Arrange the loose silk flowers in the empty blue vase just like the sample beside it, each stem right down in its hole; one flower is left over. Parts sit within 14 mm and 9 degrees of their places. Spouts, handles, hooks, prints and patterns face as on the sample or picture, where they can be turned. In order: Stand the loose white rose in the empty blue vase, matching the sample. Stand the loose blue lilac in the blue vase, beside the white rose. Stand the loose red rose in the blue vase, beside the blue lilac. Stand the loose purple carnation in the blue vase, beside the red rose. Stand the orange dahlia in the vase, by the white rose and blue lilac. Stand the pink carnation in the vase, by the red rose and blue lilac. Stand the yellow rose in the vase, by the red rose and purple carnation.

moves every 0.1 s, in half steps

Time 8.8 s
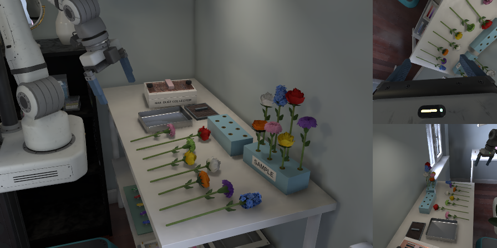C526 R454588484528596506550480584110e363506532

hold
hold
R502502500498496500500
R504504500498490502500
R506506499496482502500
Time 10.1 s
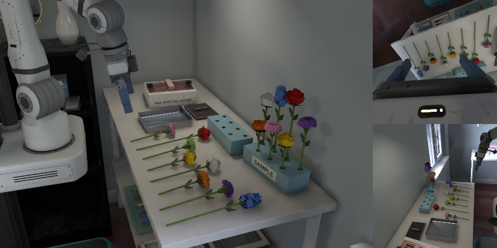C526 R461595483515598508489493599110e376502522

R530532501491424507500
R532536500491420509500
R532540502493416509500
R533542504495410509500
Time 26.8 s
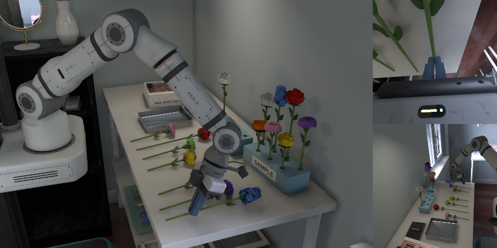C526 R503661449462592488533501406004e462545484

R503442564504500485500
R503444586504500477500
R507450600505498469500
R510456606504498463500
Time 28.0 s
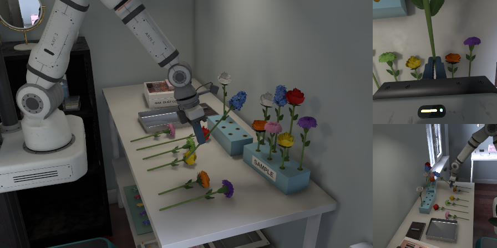C526 R511639506528596495529487405004e433513513

R526480594512500460500
R526480594514500462500
R528482591516498464500
R532480593516498464500
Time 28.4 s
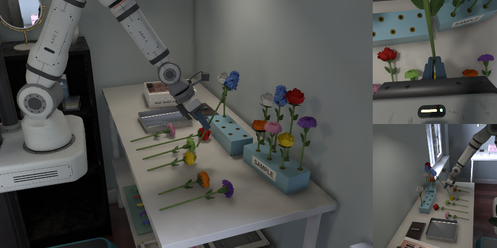C526 R518635526555584504525488404004e429511519

R535480595518496464500
R535482595520494466500
R537484595520492466500
R540486594518492466500
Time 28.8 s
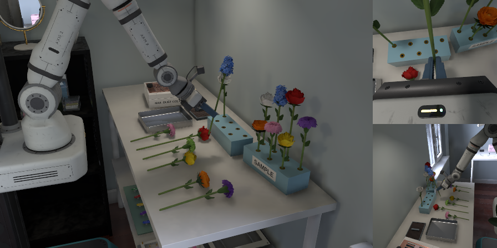C526 R525631545573567516527494404004e432513525

R546488594518492466500
R555490595517490470500
R558494590514490478500
R557498578509494487500
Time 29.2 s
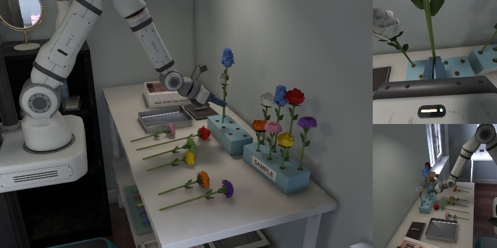C526 R536630563582551527532499405004e440519532

R548504557505496493500
R536508534
R524508516
R511502505
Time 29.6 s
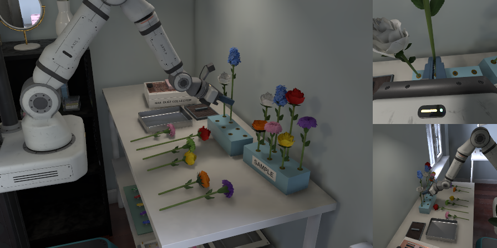C526 R542631569583549529533500405004e446524537

hold
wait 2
R500502500
R500506502
R500510502
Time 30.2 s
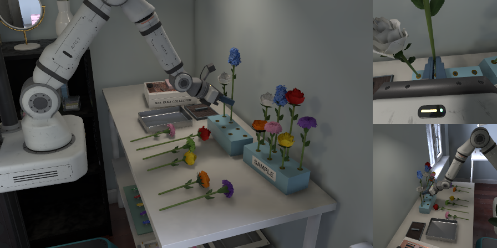C526 R543632570583549528533500405004e446524537

R500514500
R500516498
R500520500
R500526500
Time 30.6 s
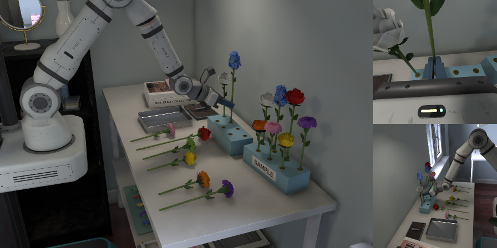C526 R543635570583549528533500405004e448526538

R500532500
R500538500
R500540500
R500536500
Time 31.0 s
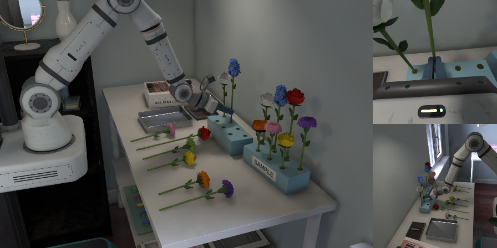C526 R543641570583549529533500406004e453531539

R500530500
R500520500
R498514500
hold
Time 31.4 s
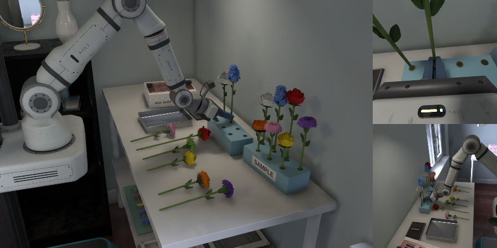C526 R543647570583549529533500405004e456534540

hold
R500502500
hold
hold
R500502500500500502519
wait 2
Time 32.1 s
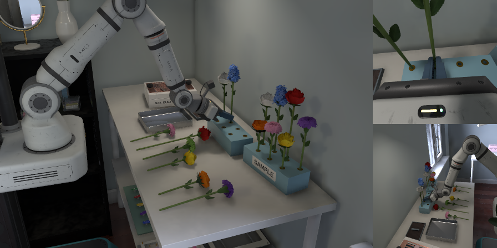C526 R543647570582549529533500405009e456534540

hold
hold
hold
R494496497
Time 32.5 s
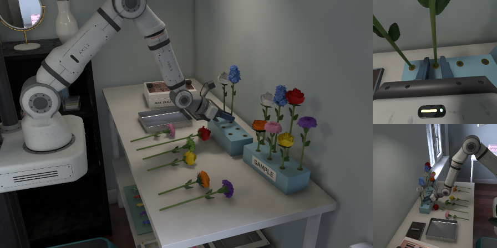C526 R543647570582549529533500405023e456534540

R479492492
R460488486498500504500
R440484480495500511500
R429484478492500519500
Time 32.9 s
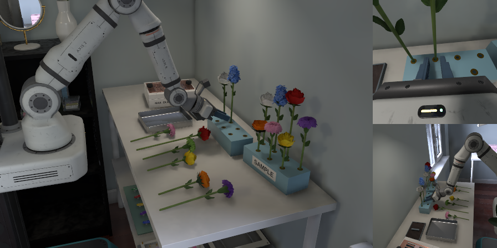C526 R536645567581552528533500405023e452529539

R431486477489500529500
R438492481488500538500
R440494482486500540500
R438494483486500540500
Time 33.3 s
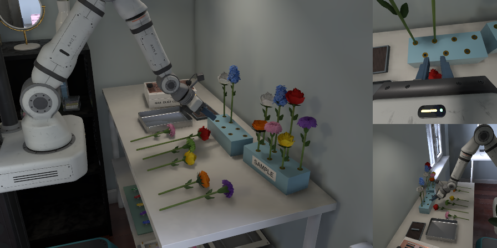C526 R524643564569568524533500405023e440520535

R438494483486500540500
R440496482486500542500
R440498482486500542500
R440498482486498540500
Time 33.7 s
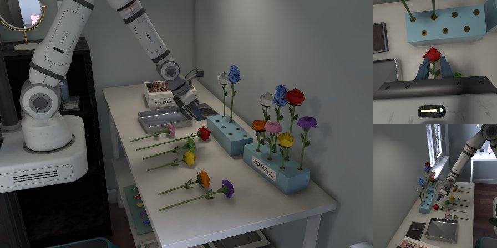C526 R510642560545588516533500405023e432514533

R438500483486500540500
R438502485486500540500
R438504483486500540500
R438504483486500540500
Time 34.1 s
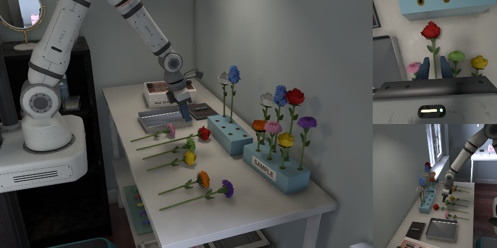C526 R498643556519598507533500406023e430513532

R438504483486500540500
R438508483486500540500
R440510482486500540500
R440510482486500540500
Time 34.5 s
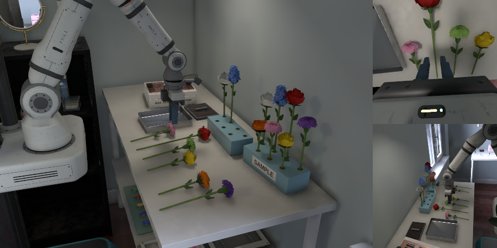C526 R487643553496600499533500405023e432514533

R440512482484500540500
R440518484486500538500
R442526484488500534500
R452530487493500525500
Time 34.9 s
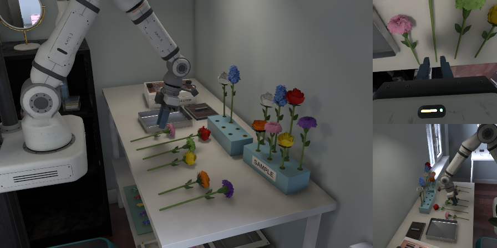C526 R473647550467594488533500405023e438518536

R469530489496500515500
R485522494
R494512499498500502500
hold
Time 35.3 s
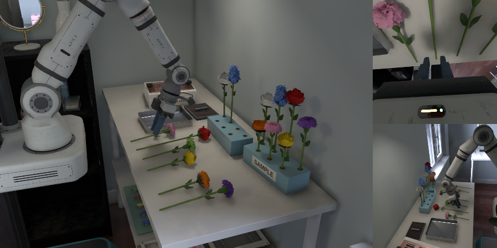C526 R469652548461591486533500405023e442521537

R500500500
hold
hold
hold
R502514500
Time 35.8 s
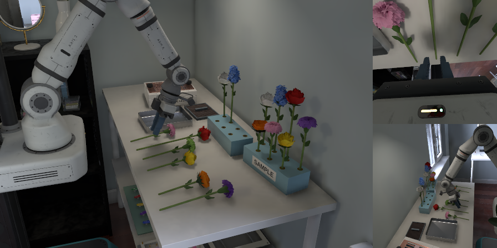C526 R469652548461591486533500405023e442521538

R506530499
R506552499
R506562499
R502556498
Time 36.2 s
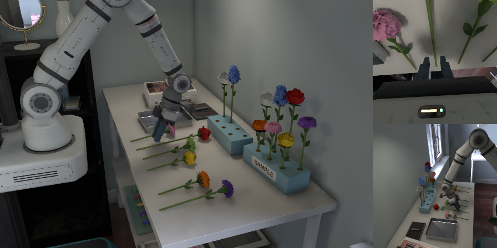C526 R470660548461591486533500405023e448527540

R500540500
R500520500
hold
hold
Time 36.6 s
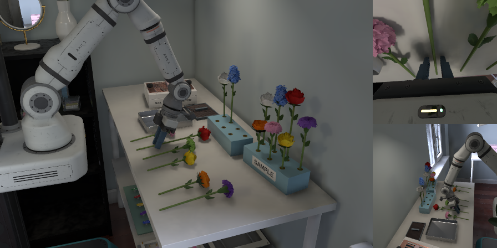C526 R470666548461591486533500405023e451530541

hold
R500500500500498500477
hold
hold
hold
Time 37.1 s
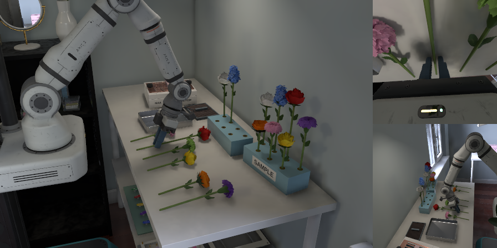C526 R470666548461591486534500406009e451530541

hold
hold
R498492500
R496478498
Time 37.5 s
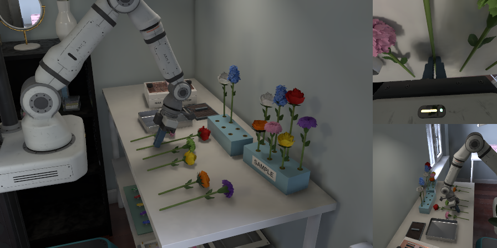C526 R470666548461591486534500406004e451530541

R490460497502500496500
R483440496505500487500
R485428496508500479500
R498424496509500471500
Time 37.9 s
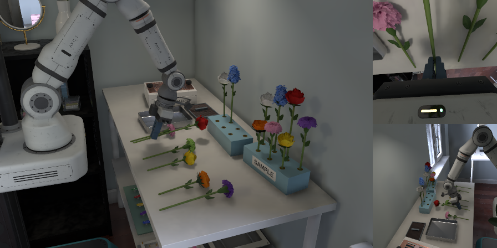C526 R468655547468594489534500406004e440520537

R520430500510500467500
R541440504512500462500
R557452506512500462500
R567460507512500462500
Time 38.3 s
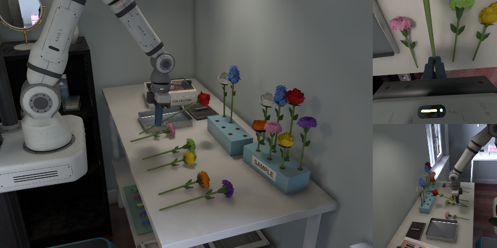C526 R473644548489599495533499406004e425511531

R571466508512500462500
R573470508512500460500
R571474508512502460500
R573476508512502460500
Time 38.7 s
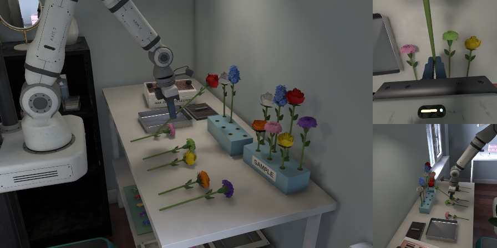C526 R489637549519598504533498405004e420508528

R575480508512500462500
R578482510512500462500
R578484510512500462500
R576484510514500462500
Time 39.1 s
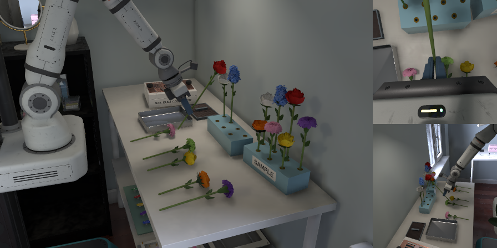C526 R503634551540591511532497405004e422509527

R575486508514500462500
R577486508514500462500
R579490507514500462500
R577490508514500462500
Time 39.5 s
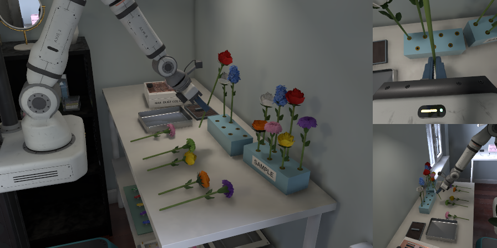C526 R520631553564574520531498405004e428512528

R579494507514500462500
R581496507514498462500
R585500507513496468500
R583502507510498479500
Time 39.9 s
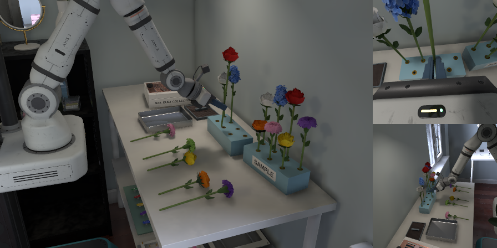C526 R536630555580554527532499405004e441519529

R571504506505500487500
R551504505501500494500
R528504501
R512500499
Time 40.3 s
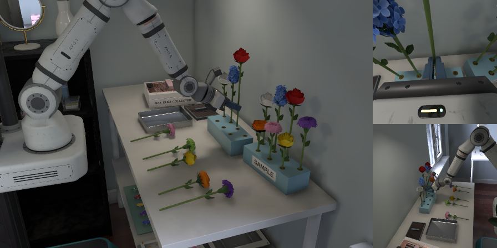C526 R547631556582549528533500405004e448524529

hold
hold
hold
R500502502
R500506502
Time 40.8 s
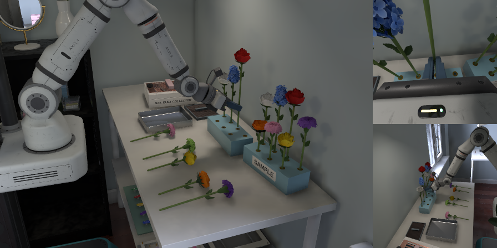C526 R548631556582549528533500405004e448524529

R500510502
R498512500
R498516500
R500520500
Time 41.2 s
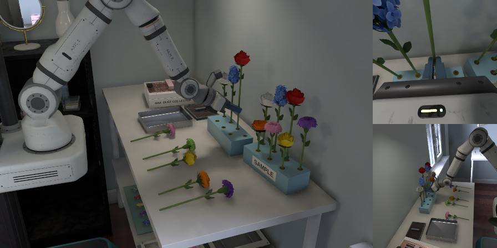C526 R548634556582549528533500405004e450526530

R502526500
R500532500
R500538500
R500542500
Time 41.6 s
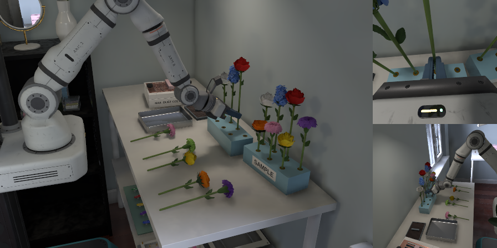C526 R548640556582549528533500405004e454530530

R500536500
R498530500
R498520500
R500514500
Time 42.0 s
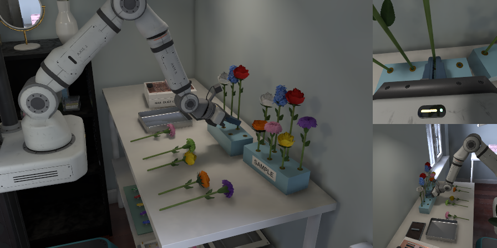C526 R548646556582549528533500405004e458534531

hold
hold
R500502500500500500519
hold
hold
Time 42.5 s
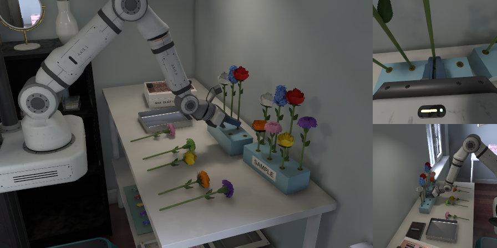C526 R548647556583549528533500405006e459534531

hold
R500498500
hold
R498498498
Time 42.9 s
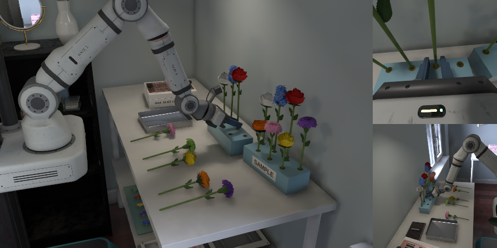C526 R548647556582549528533500405023e459534531

R489494495500500502500
R477488488
R459482472495502509500
R445480456492504515500
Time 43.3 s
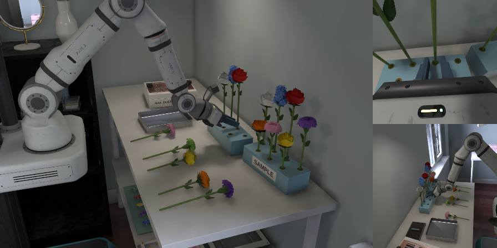C526 R543645553581551527532500405023e456531530

R441482442486506524500
R443488436483508530500
R448494431482508534500
R450498429482508534500
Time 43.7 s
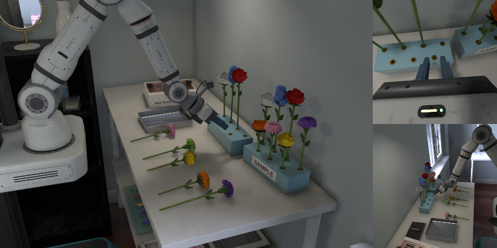C526 R532643541571568518528495404023e445521525

R454498427480508534500
R458500428480506534500
R460500428482504536500
R462502426482502536500
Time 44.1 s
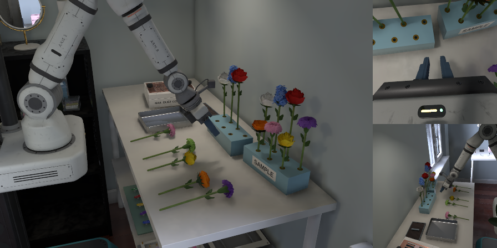C526 R524643529556583506526490404023e438516520

R462502426484502536500
R464502426486502536500
R465502423488500538500
R465504423488500540500
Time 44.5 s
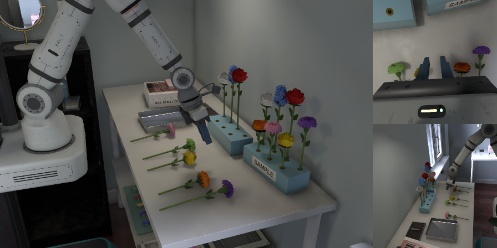C526 R516643512531595496529486405023e437516516

R465506423490500539500
R467506423492500539500
R467508419494500539500
R469508417494500539500
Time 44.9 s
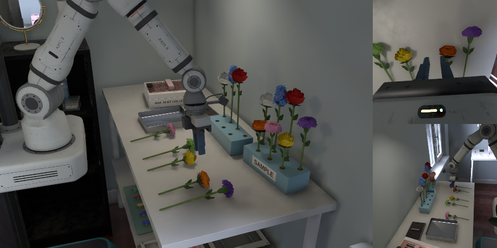C526 R509644496504599491532490406023e441518510

R469508415494500541500
R469508415494500541500
R470510411496502539500
R470512411496502537500
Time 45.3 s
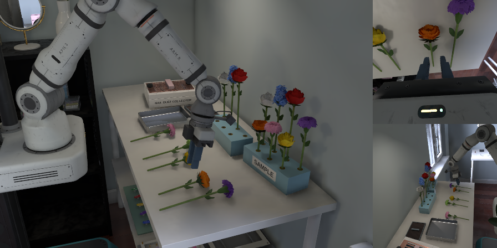C526 R503646482480597488534496406023e449525502

R475516414495502531500
R480518424496502523500
R486520443497502512500
R492518465
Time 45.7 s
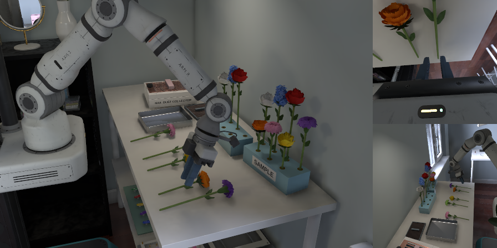C526 R498649464461591487533501406023e455533494

R496512486
R500504496498498500500
hold
hold
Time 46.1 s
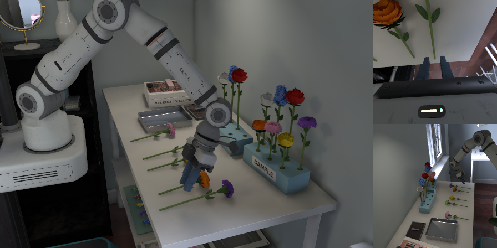C526 R498651462461591486534500406023e456534493

R498514502
R496530502
R496552502
R498564500
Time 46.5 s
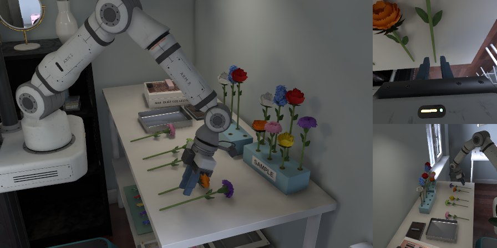C526 R497656463461591486533500406023e458536492

R498558500
R500542500
R500520500
hold
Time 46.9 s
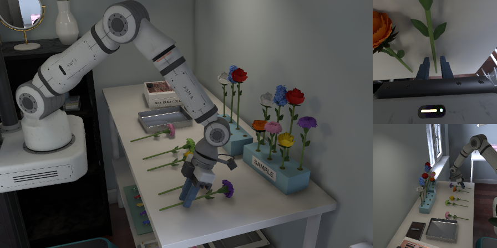C526 R497666463461591486534500406023e462541491

hold
hold
R500500500500500500477
hold
hold
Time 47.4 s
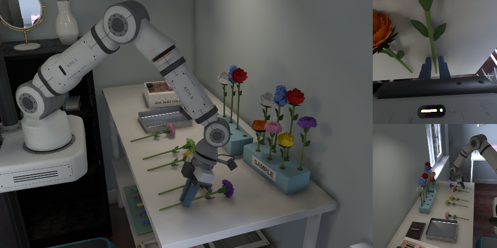C526 R497666463461591486534500406011e462541491

hold
hold
hold
R500492502
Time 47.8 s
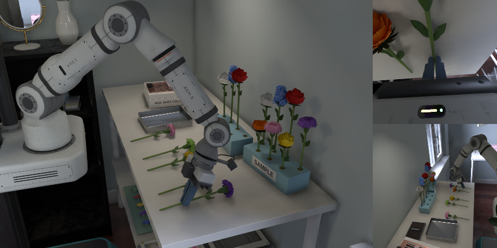C526 R497666463461591486534500406004e462541491

R500478504
R505458513501500494500
R515438529503500488500
R525430544502498478500
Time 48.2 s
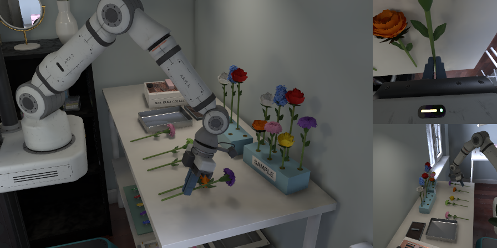C526 R499656466466593487534499406004e458536493

R532434557500498468500
R535444565500498462500
R540452570500498460500
R542458570499498458500
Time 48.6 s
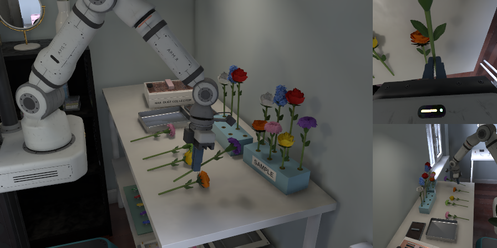C526 R507646479491599486534489406004e447524502

R542462568501498458500
R540466568501500458500
R539470566504502459500
R539474564506502459500
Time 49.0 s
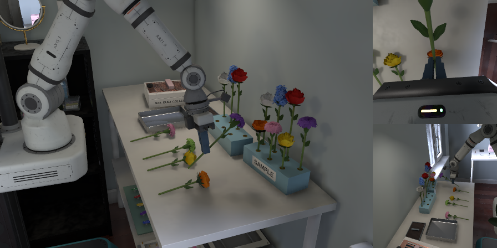C526 R515639493520597486529481406004e438517509

R539474562508500459500
R539476562510500459500
R539478562512500460500
R541480560514500462500
